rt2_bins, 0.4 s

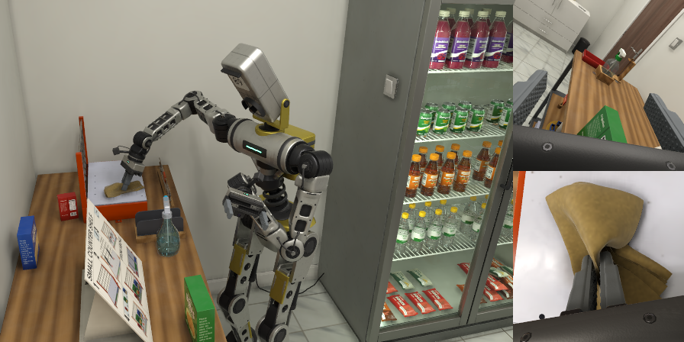R 335 -518 939, 44 -7 -89, -13 -99 1, 6. L 360 240 1133, 57 82 -6, 77 -50 40, 104. Base. Camera 1222 1125 1849, -64 -64 -41, -72 69 4

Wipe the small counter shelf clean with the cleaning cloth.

0 151 171 128 130 134 144 244 128 128 128 128 128 128 15 128 128 128
